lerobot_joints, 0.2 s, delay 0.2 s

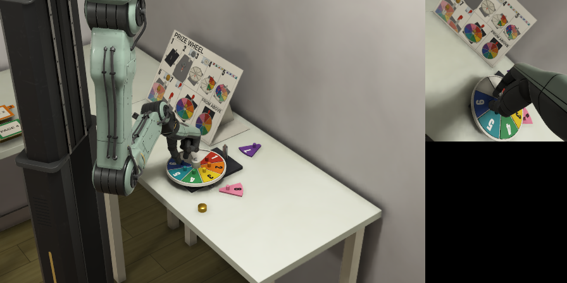R joints -95 -19 110 -20 -59 35, 93 364 68, 0 0 -100, 42 91 0, 5, tips 20 39 149, 21 73 150, 8 54 76, -13 51 67. Torso joints 811. Base. Camera 735 -1331 1367, -25 79 -56, 95 30 0
{"j1.pos": -94.8, "j2.pos": -19.0, "j3.pos": 110.1, "j4.pos": -20.1, "j5.pos": -59.2, "j6.pos": 35.0, "grip.pos": 5, "thumb_x.pos": 19.5, "thumb_y.pos": 39.2, "thumb_z.pos": 148.6, "index_x.pos": 21.2, "index_y.pos": 73.1, "index_z.pos": 149.9, "middle_x.pos": 8.5, "middle_y.pos": 54.3, "middle_z.pos": 76.0, "ring_x.pos": -13.4, "ring_y.pos": 51.3, "ring_z.pos": 67.4, "t1.pos": 811.0, "forward.pos": 0.0, "left.pos": 0.0, "turn_left.pos": 0.0}

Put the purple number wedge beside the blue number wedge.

{"j1.pos": -81.8, "j2.pos": -12.1, "j3.pos": 108.1, "j4.pos": -5.3, "j5.pos": -59.5, "j6.pos": 8.7, "grip.pos": 8, "thumb_x.pos": 19.6, "thumb_y.pos": 36.5, "thumb_z.pos": 148.6, "index_x.pos": 20.5, "index_y.pos": 76.2, "index_z.pos": 149.9, "middle_x.pos": 7.5, "middle_y.pos": 52.8, "middle_z.pos": 86.7, "ring_x.pos": -13.3, "ring_y.pos": 48.5, "ring_z.pos": 77.9, "t1.pos": 811.0, "forward.pos": 0.3, "left.pos": 0.0, "turn_left.pos": 0.0}
